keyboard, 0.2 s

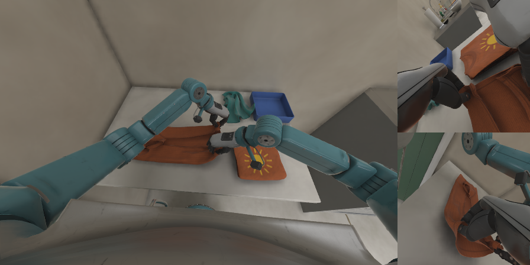R 70 483 229, -7 100 3, -94 -8 33, 0, tips 14 44 121, 17 57 125, 4 54 123. L 83 483 363, -3 100 -1, -98 -3 -18, 0, tips 15 -44 122, 16 -58 125, 5 -56 124. Base. Head 5 56. Camera 1403, 0 83 56, 100 0 0

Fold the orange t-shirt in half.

R> d17 r16 s1 l1 L> d17 r16 s1 i1 l1
